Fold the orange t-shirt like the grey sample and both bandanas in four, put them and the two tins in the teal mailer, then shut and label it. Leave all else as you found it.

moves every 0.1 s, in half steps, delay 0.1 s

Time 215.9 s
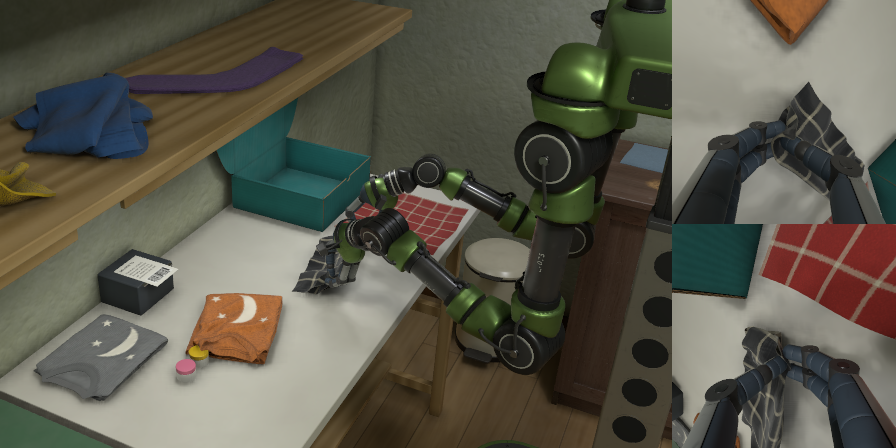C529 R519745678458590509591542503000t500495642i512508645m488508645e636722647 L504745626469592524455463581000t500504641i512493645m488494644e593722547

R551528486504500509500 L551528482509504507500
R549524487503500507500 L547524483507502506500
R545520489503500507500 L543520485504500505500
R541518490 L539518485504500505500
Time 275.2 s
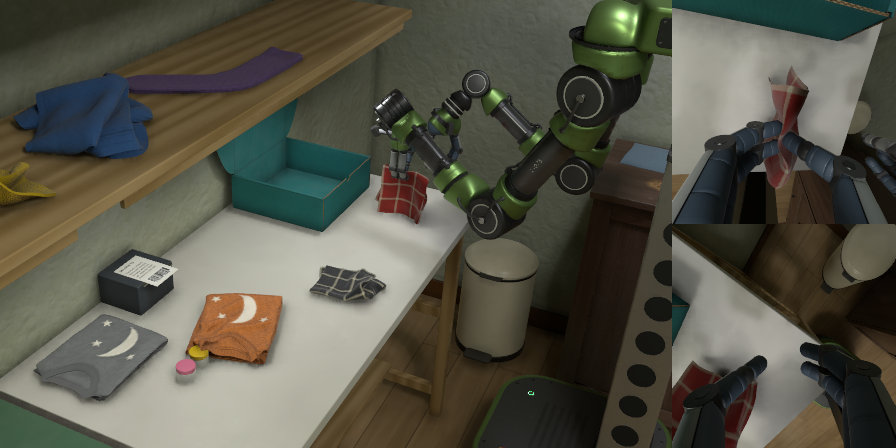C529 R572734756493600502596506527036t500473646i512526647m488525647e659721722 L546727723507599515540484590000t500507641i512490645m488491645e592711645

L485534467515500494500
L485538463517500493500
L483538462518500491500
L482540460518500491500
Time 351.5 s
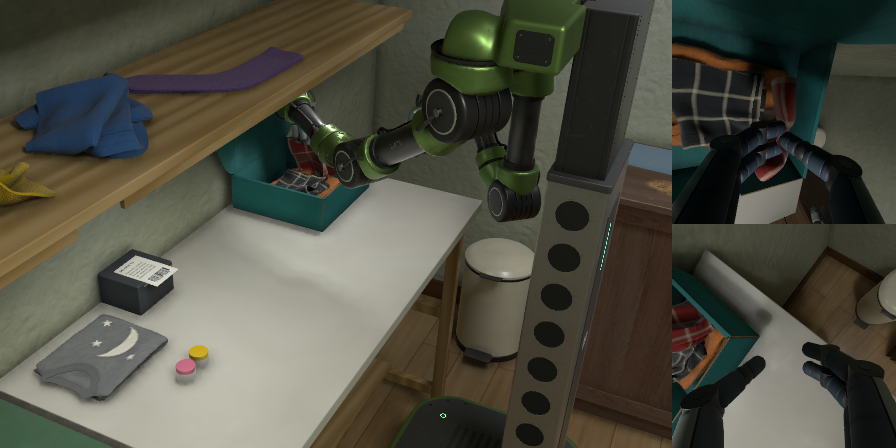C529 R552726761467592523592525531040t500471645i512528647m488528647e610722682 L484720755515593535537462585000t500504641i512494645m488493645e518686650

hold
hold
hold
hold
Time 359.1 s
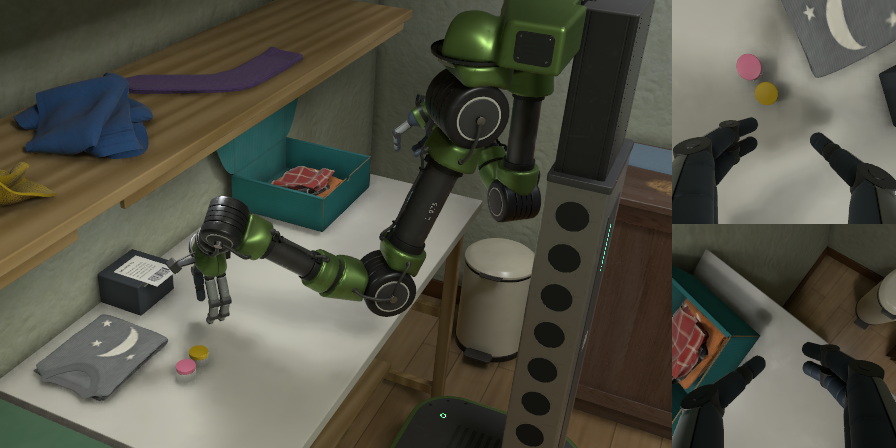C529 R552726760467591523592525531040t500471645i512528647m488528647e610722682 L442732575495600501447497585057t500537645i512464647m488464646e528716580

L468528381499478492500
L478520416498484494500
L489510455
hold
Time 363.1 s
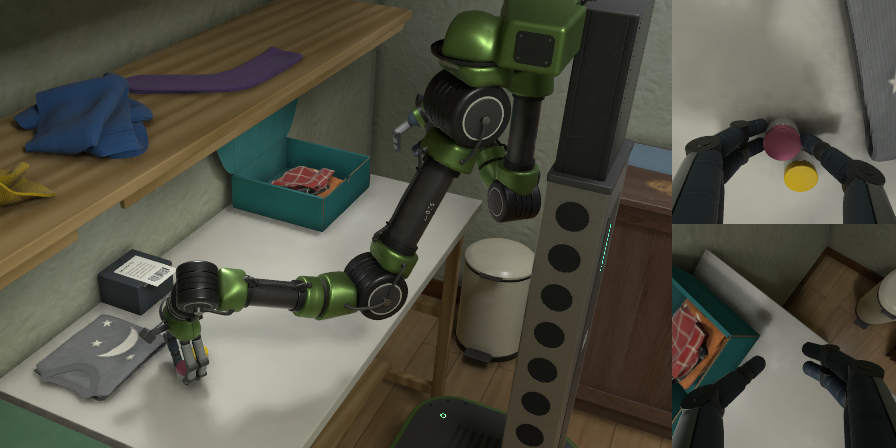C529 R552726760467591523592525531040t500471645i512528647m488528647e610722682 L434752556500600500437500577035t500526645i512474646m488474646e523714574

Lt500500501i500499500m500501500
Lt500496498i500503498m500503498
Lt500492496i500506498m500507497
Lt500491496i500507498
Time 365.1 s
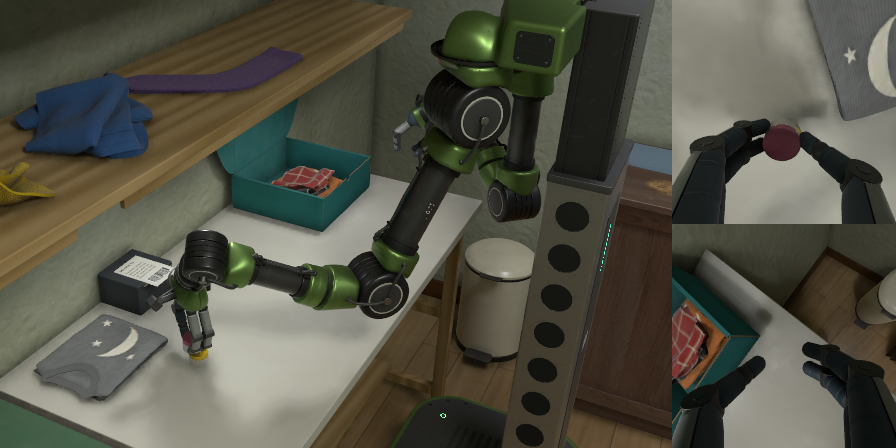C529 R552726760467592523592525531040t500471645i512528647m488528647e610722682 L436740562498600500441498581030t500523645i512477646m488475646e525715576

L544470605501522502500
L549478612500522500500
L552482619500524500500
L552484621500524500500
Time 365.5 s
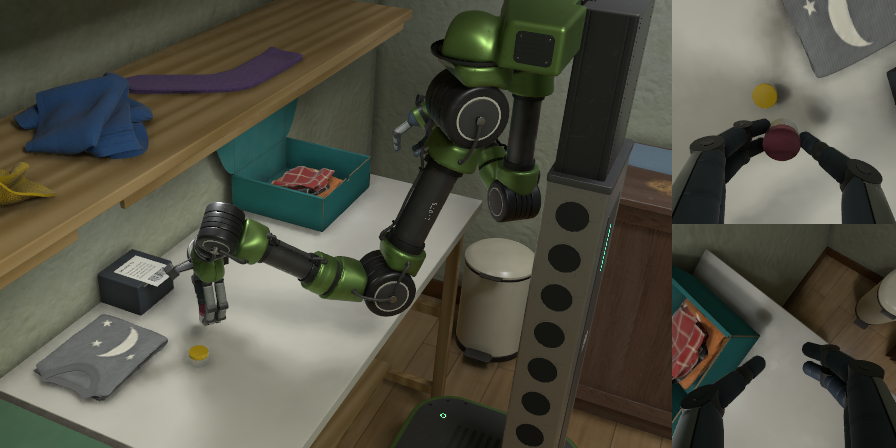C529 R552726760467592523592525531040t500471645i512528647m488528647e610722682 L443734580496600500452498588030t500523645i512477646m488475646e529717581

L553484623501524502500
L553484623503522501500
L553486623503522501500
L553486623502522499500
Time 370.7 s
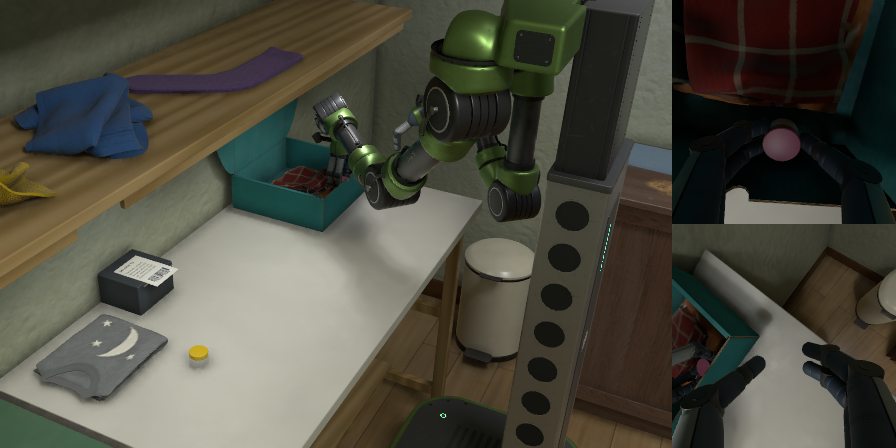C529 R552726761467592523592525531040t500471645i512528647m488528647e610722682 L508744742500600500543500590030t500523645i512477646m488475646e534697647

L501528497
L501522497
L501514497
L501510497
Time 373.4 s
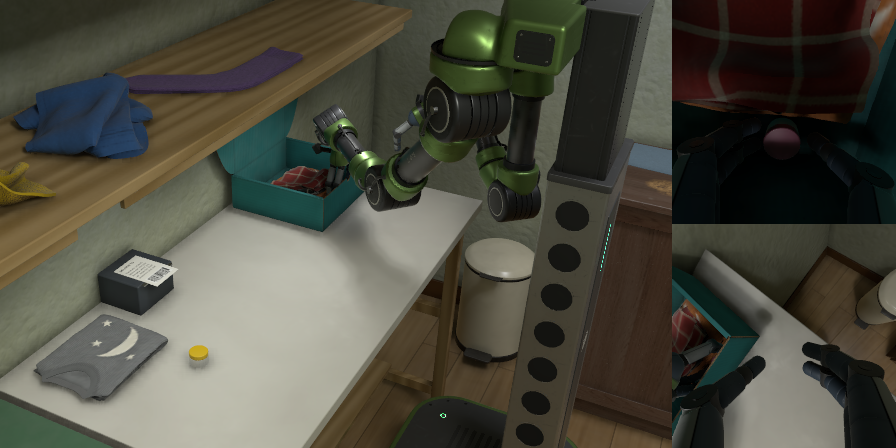C529 R552726761467592523592525531040t500471645i512528647m488528647e610722682 L508751742500600500543500590050t500534645i512467647m488468646e534698646

L500446496m500499500
L500422496
L500402494t500501500i500499500
L497390493m500499500
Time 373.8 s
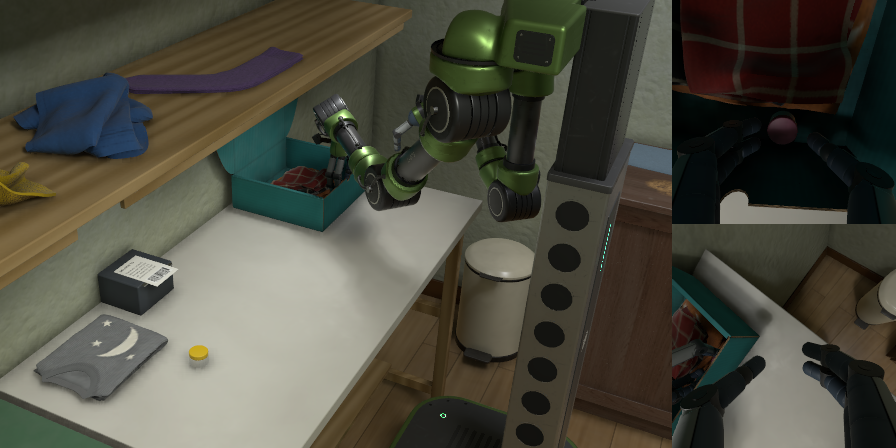C529 R552726761467592523592525531040t500471645i512528647m488528647e610722682 L507742742500600500543499590050t500534645i512467647m488467646e534697647

L497406493
L500440494498500501500
hold
hold
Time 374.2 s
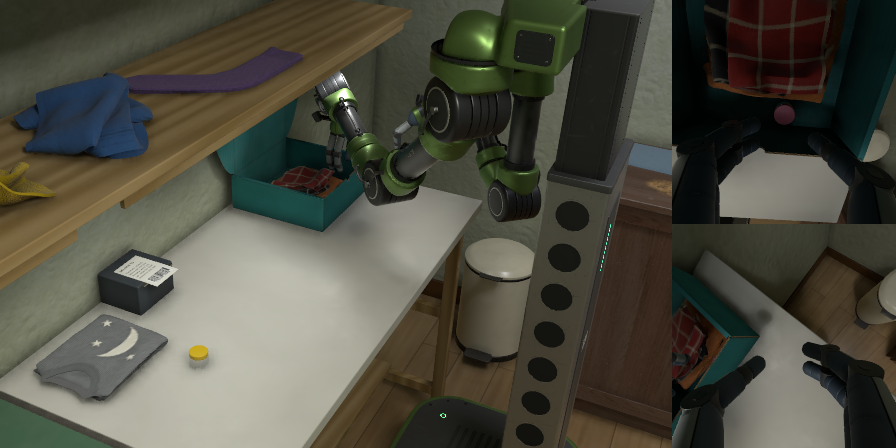C529 R552726761467592523592525531040t500471645i512528647m488528647e610722682 L507727741500600500543500590051t500535645i512466647m488467646e533695649

hold
hold
L483492457501496502500t500501500i500499500m500499500
L466488419503492503500
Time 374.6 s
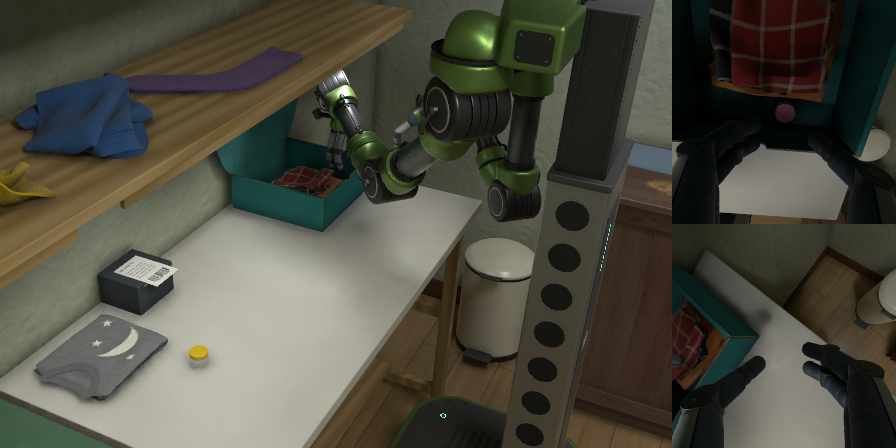C529 R552726761467592523592525531040t500471645i512528647m488528647e610722682 L507726741500600500543500590051t500535645i512466647m488466646e533695649

L453486387503488503500
L451488377503486503500i500499500m500499500
L452492379501486502500i500499500m500499500
L454496383499486503500
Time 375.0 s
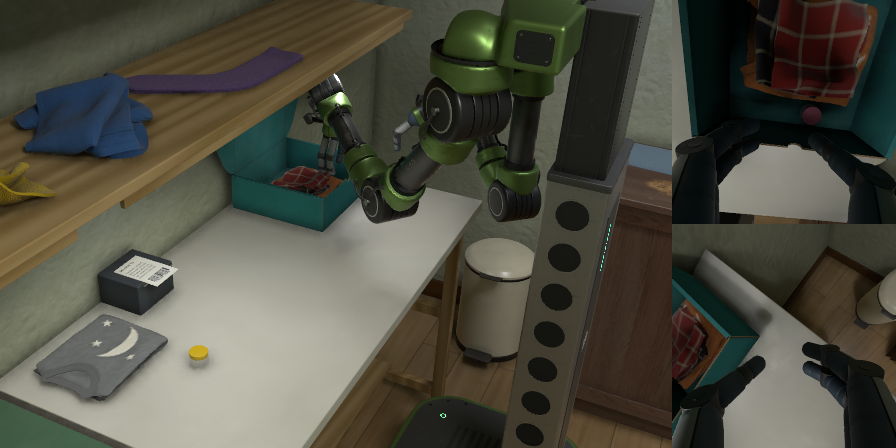C529 R552726761467592523592525531040t500471645i512528647m488528647e610722682 L502725729498600501539499592053t500536645i512466647m488466646e533703639

L454498385499486503500
L454498385501486502500t500501500i500499500m500499500
L454498385501486502500
L454500385501486502500
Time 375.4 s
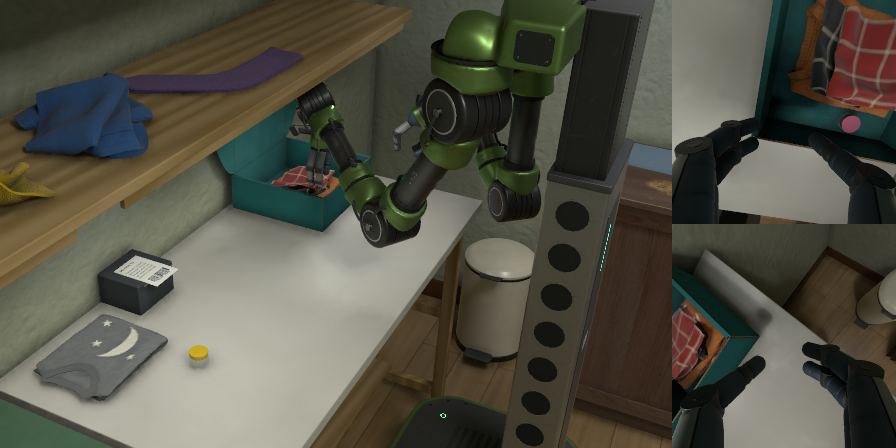C529 R552726761467592523592525531040t500471645i512528647m488528647e610722682 L494724710497600502531499595053t500536645i512465646m488465646e533710627

L455502382501486502500
L454502383501484502500
L452504379498484501500
L451506377498484501500
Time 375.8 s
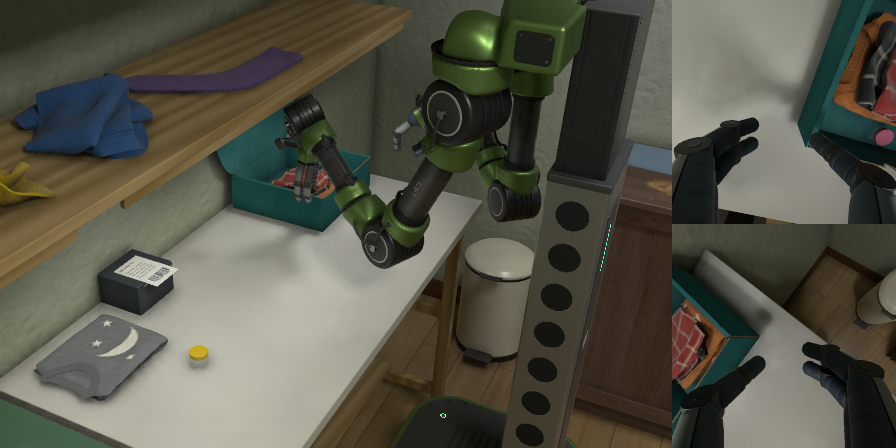C529 R552726761467592523592525531040t500471645i512528647m488528647e610722682 L486724688496600503522498597055t500536645i512465646m488465646e534715616

L452510375498484501500
L450510374500484500500
L449512372500484500500
L448512370500484500500
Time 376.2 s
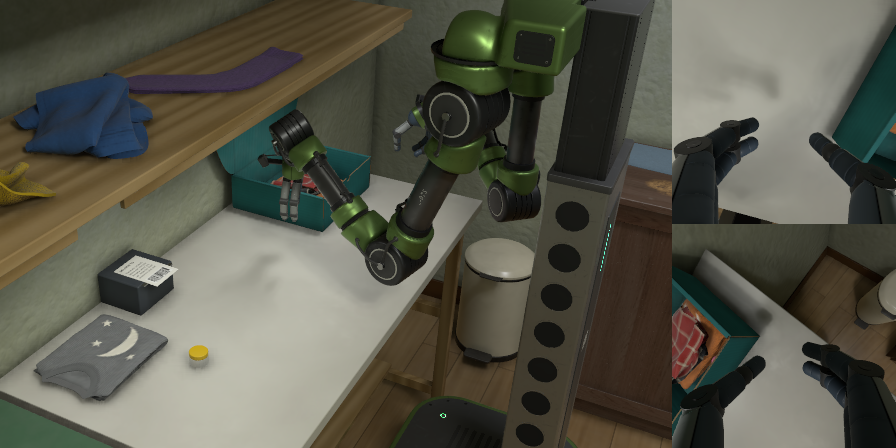C529 R552726761467592523592525531040t500471645i512528647m488528647e610722682 L478726668495600502513498599055t500536645i512465646m488465646e536718606

L448514370498484501500
L450514369498484501500
L448512370498484501500
L450512369500484500500
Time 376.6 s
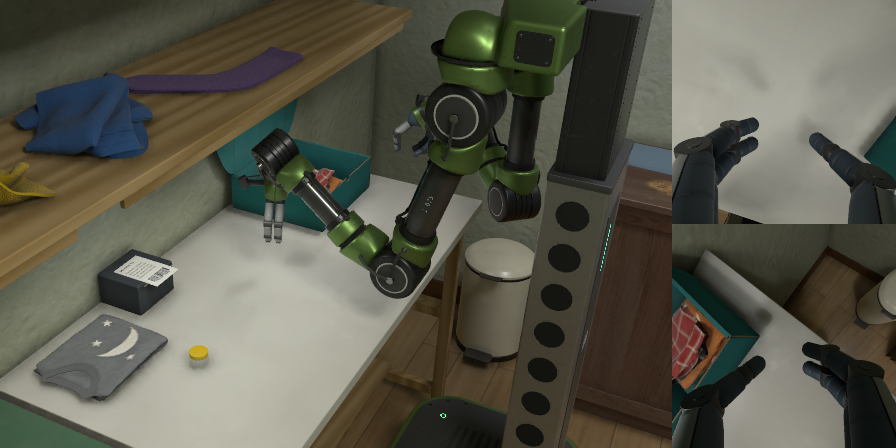C529 R552726761467591523592525531040t500471645i512528647m488528647e610722682 L469728646495600502504498600055t500536645i512465646m488465646e537719598

L448512370500484500500
L449514372500484500500
L449514372498482501500
L449512372498482501500
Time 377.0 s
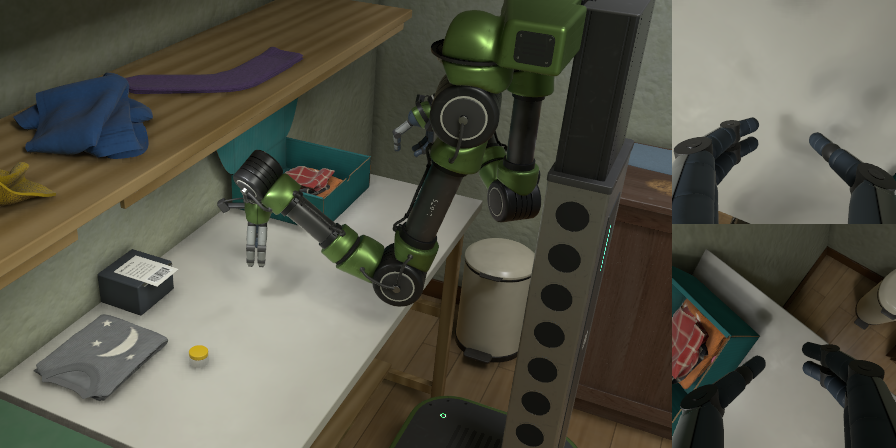C529 R552726761467591523592525531040t500471645i512528647m488528647e610722682 L461730625495600502495498600055t500536645i512465646m488465646e537720592

L448512370498484501500
L450512369498484501500
L451514371498484501500
L451514375498484501500
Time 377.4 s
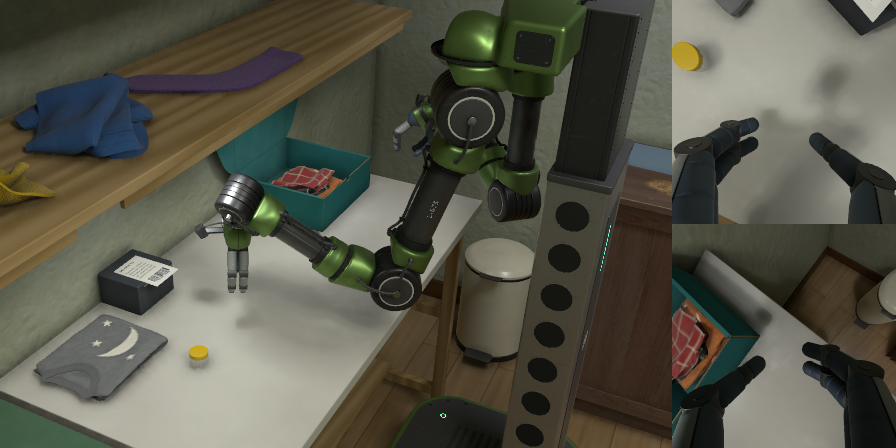C529 R552726761467591523592525531040t500471645i512528647m488528647e610722682 L452733603495600502485498599055t500536645i512465646m488465646e533719587

L453516381498484501500
L456518388500484500500
L462524399499484498500
L466530408498486494500
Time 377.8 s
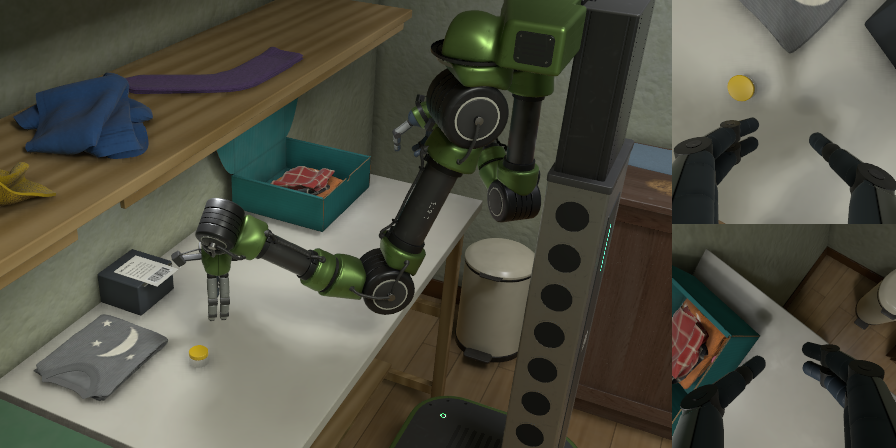C529 R552726760467591523592525531040t500471645i512528647m488528647e610722682 L445735585495600501477498597055t500536645i512465646m488465646e528717581

L471534421497486493500
L475536432497488493500
L484526455
L493514477499496498500
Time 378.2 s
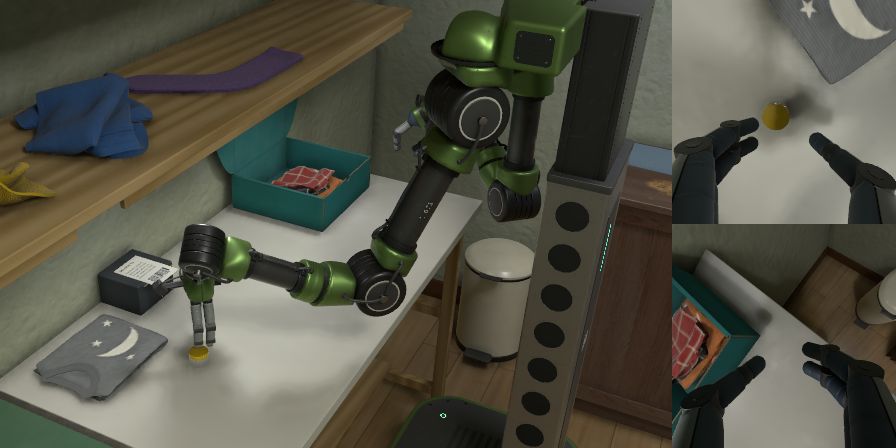C529 R552726760467591523592525531040t500471645i512528647m488528647e610722682 L439741569499600500468500595055t500536645i512465646m488465646e523714577

hold
hold
hold
hold
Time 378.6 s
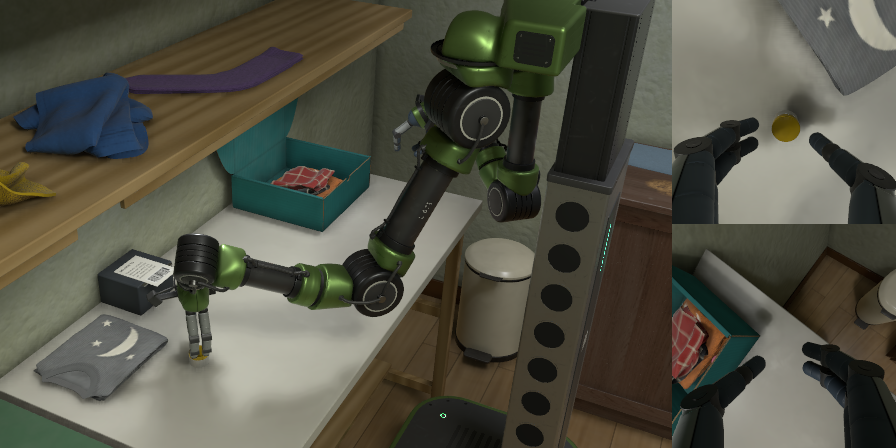C529 R552726760467591523592525531040t500471645i512528647m488528647e610722682 L438743566500600500467500594055t500536645i512465646m488465646e522713575

hold
L503498501
L503498503
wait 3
L501520502
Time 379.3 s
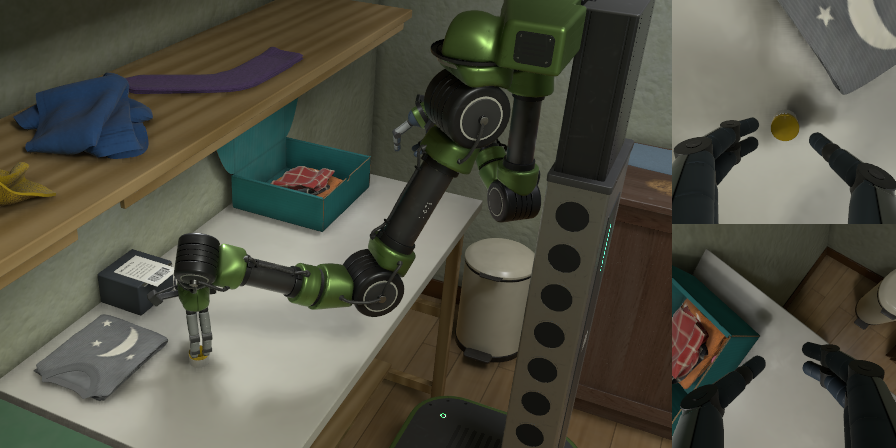C529 R552726760467592523592525531040t500471645i512528647m488528647e610722682 L438743566500600500467500594055t500536645i512465646m488465646e522714576

L500542504t500496500i500503500m500503500
L502552506t500498500i500502500m500502500
L501546504t500497500i500503500m500503500
L503530501t500500501i500501500m500500501
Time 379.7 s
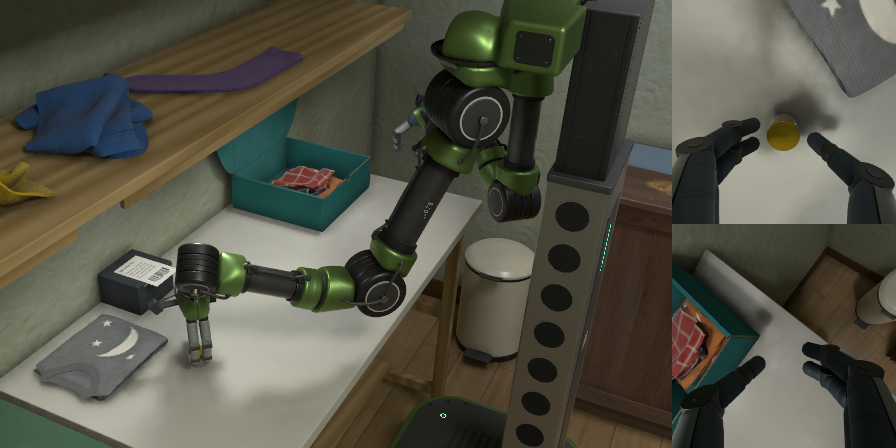C529 R552726760467592523592525531040t500471645i512528647m488528647e610722682 L438749567500600500467500594051t500534645i512466647m488466646e523714576

L503516501m500501500
hold
Lt500497500i500503500m500503500
Lt500496499m500503500
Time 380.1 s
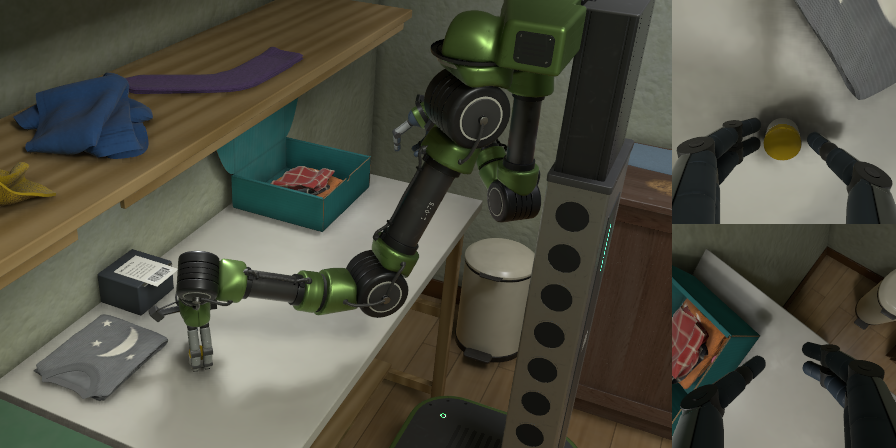C529 R552726760467591523592525531040t500471645i512528647m488528647e610722682 L438752567500600500467500594049t500534646i512467647m488468647e524715577

Lt500497500
Lt500496499i500503499m500503499
Lt500496500i500504500m500504500
Lt500498500i500502500m500502500
Lt500495499i500504500m500504500
Lt500499500i500501500m500501500
Lt500495499i500504499m500504499
Lt500496500i500504500m500505500
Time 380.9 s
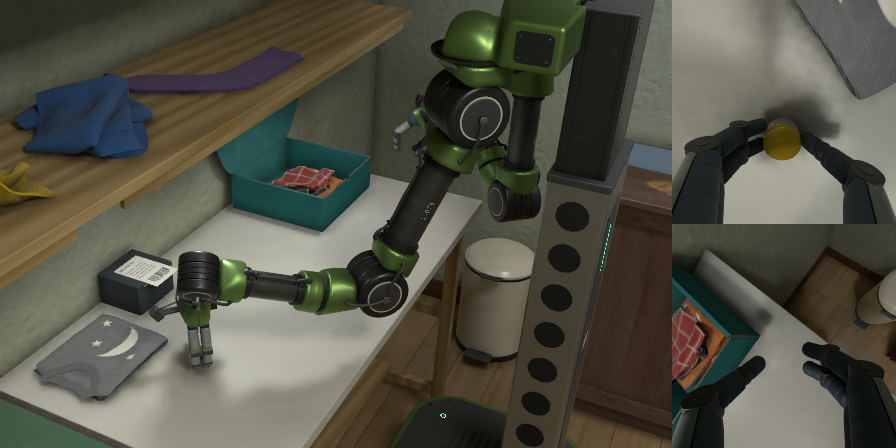C529 R552726760467592523592525531040t500471645i512528647m488528647e610722682 L438752567500600500467500594036t500526645i512473646m488474646e524715577

hold
Lt500501501i500499501m500499501
Lt500497499i500501499m500502499
Lt500492498i500505499m500506498
Lt500489497i500507498m500508498
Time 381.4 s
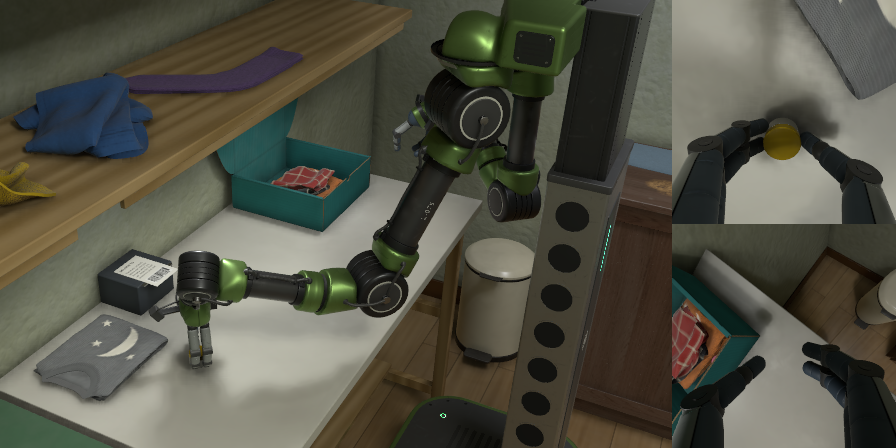C529 R552726760467591523592525531040t500471645i512528647m488528647e610722682 L438752567500600500467500594033t500525645i512475646m488474647e524715577

Lt500491497m500508498
Lt500490497i500508498m500509498
hold
hold
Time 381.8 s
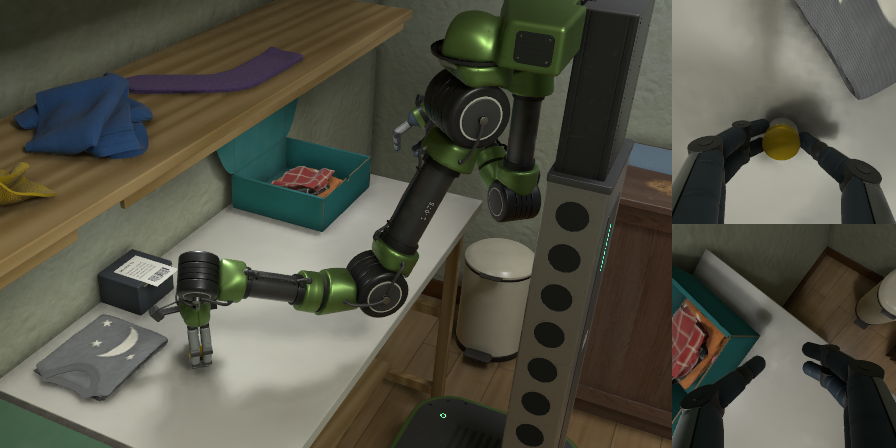C529 R552726760467591523592525531040t500471645i512528647m488528647e610722682 L438752567500600500467500594030t500523645i512476646m488475646e524715577

L503486501
L503472503
L503460507
L506456515
L511452523501502502500
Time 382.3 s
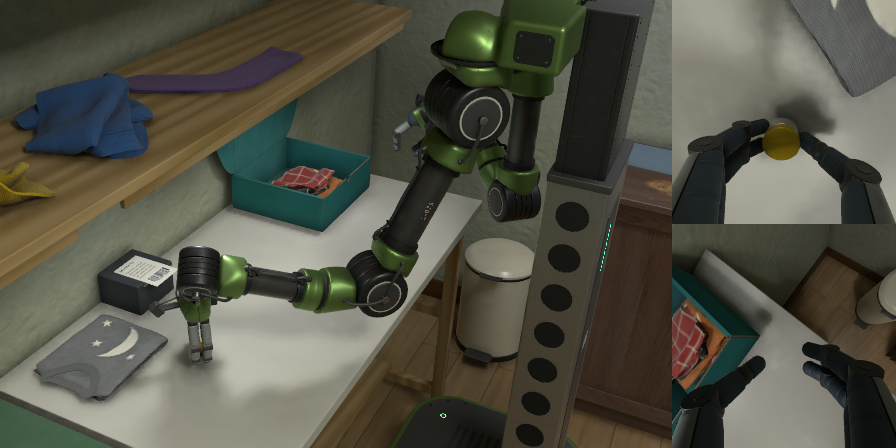C529 R552726760467592523592525531040t500471645i512528647m488528647e610722682 L438750567500600500467500594030t500523645i512476646m488475646e524715577

L516450535500506506500
L522448549501508508500
L529450562501510508500
L535456578500512506500
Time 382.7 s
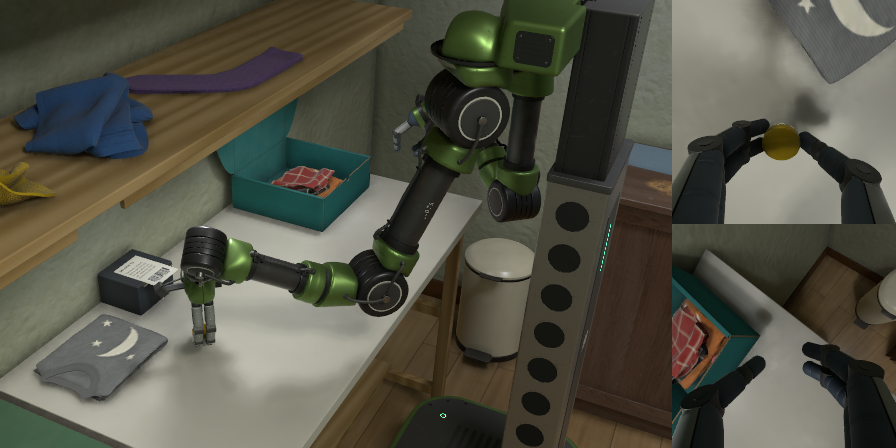C529 R552726760467592523592525531040t500471645i512528647m488528647e610722682 L440741573497600500469499595030t500523645i512476646m488475646e525715578

L541464591501514504500
L543470603501516502500
L549476612500516500500
L551480617500516500500
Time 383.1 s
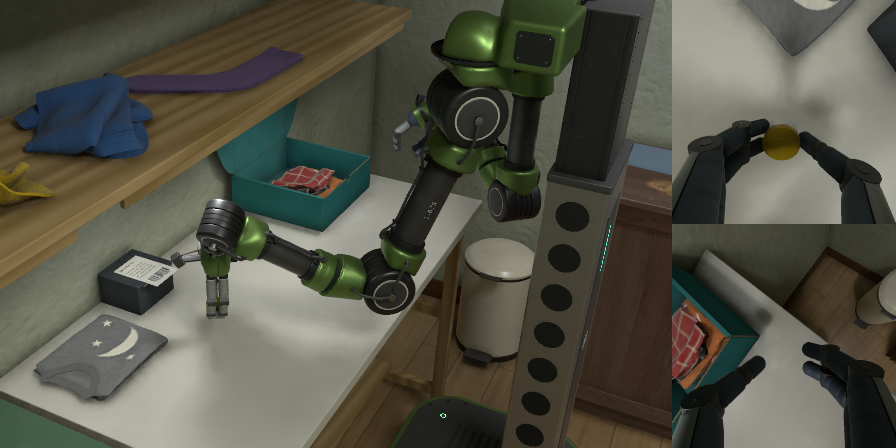C529 R552726760467592523592525531040t500471645i512528647m488528647e610722682 L446735587494600500476498597030t500523645i512476646m488475646e529717583

L552482621502516499500
L552484621502516499500
L552484621502516499500
L552484621500516500500
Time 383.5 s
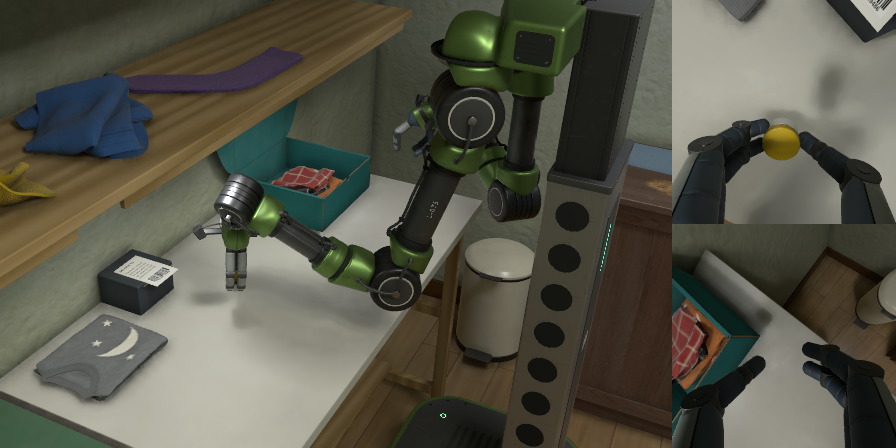C529 R552726761467592523592525531040t500471645i512528647m488528647e610722682 L453732607494600501485498599030t500523645i512476646m488475646e534719588

L552484621501516502500
L553484623503516501500
L552484621503516501500
L552484621502516499500m500510497
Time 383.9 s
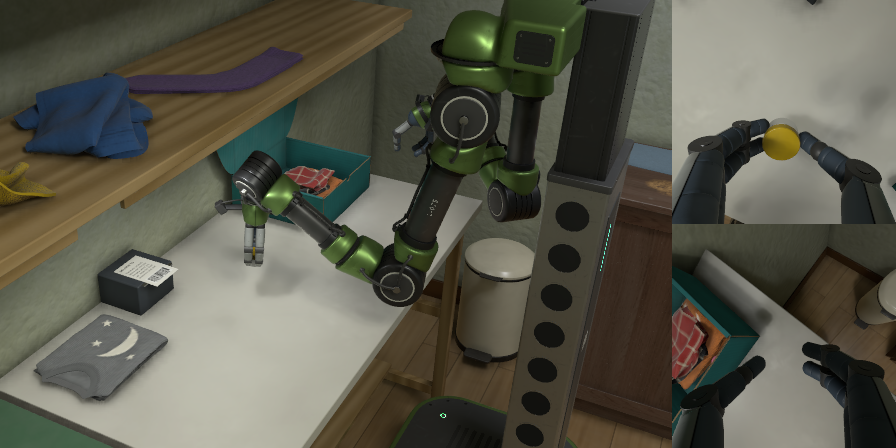C529 R552726761467592523592525531040t500471645i512528647m488528647e610722682 L461729627494600501494499600030t500523645i512476646m488475646e537720593

L552484621502518499500
L552484621500518500500
L552486621501516502500
L552486621501516502500
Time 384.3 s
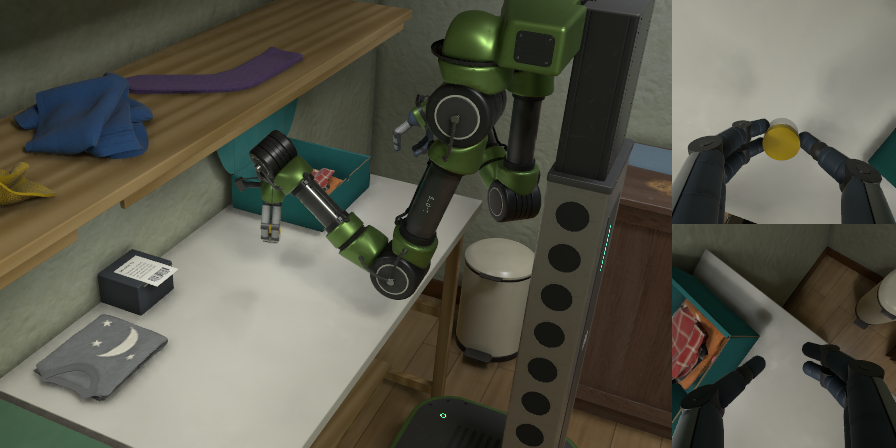C529 R552726761467592523592525531040t500471645i512528647m488528647e610722682 L469727648494600502504499600030t500523645i512476646m488475646e537719599

L552484621503516501500
L552486619502516499500
L552488619502516499500
L549490618501518497500
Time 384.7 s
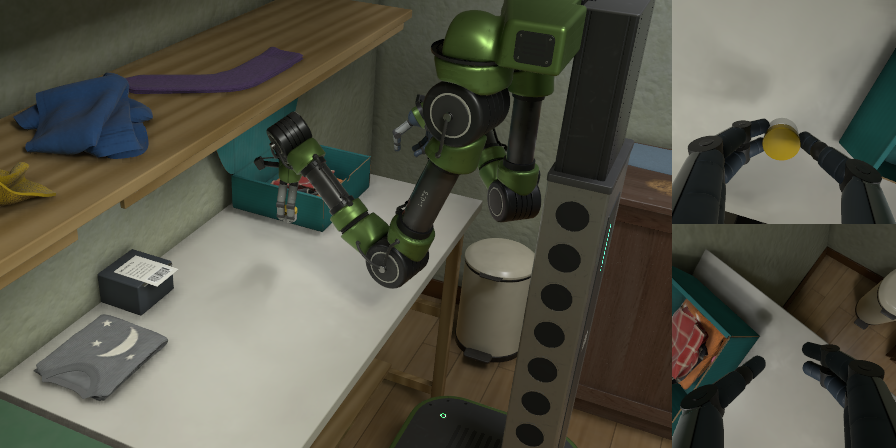C529 R552726761467592523592525531040t500471645i512528647m488528647e610722682 L477725668493600502513499599030t500523645i512476646m488475646e536718606

L548492616499520498500
L548494615499522498500
L547496613499522496500
L544498610499522496500
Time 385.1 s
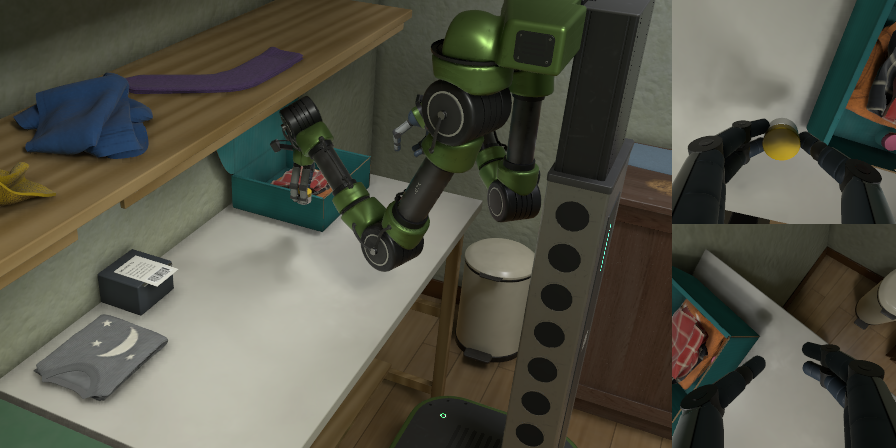C529 R552726761467592523592525531040t500471645i512528647m488528647e610722682 L485724688495600502524499597030t500523645i512476646m488475646e533714617

L543500608499520496500
L541504602499520496500
L539508594499520496500i500506499
L535514583500516496500
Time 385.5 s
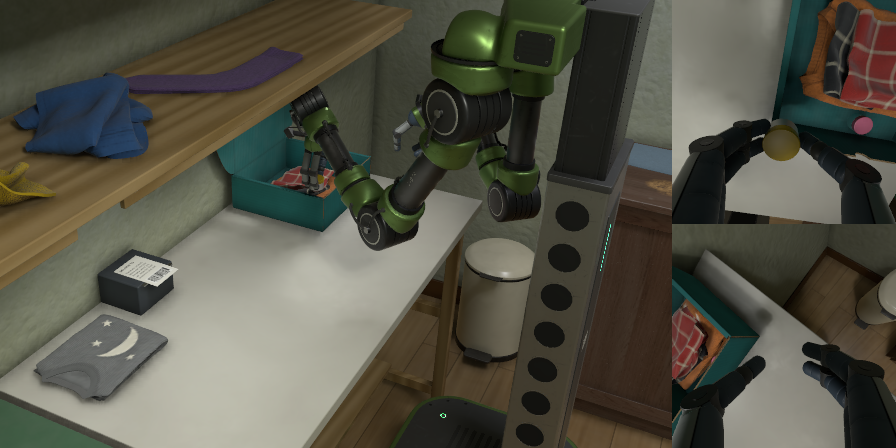C529 R552726761467592523592525531040t500471645i512528647m488528647e610722682 L492724707497600500536501593030t500523645i512477646m488475646e531709628

L532518571
L528524560501506497500
L525528548
L517520532
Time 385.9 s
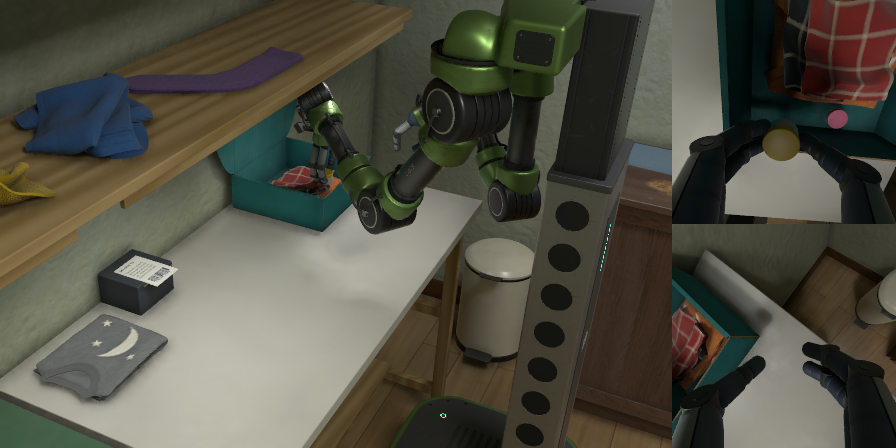C529 R552726761467592523592525531040t500471645i512528647m488528647e610722682 L497727720499600500542500591030t500523645i512477646m488475646e531705636

hold
L503502503500500500500
hold
hold
